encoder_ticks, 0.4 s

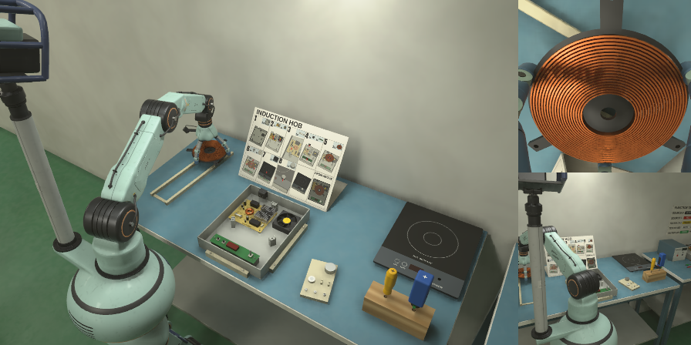R joints -17 58 57 -1 60 21, 632 194 54, 0 0 -100, 100 -7 0, 142, tips 0 -81 146, 75 44 143, -74 43 144. Torso joints 317. Base. Camera -470 -882 1201, 62 45 -64, 56 -83 -4
1857,2711,2697,2033,2734,2290,142,0,-81,146,75,44,143,-74,43,144,317,0,0,2048

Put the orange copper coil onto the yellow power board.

1857,2703,2703,2032,2736,2290,138,0,-44,151,25,12,149,-22,13,149,317,0,0,2048
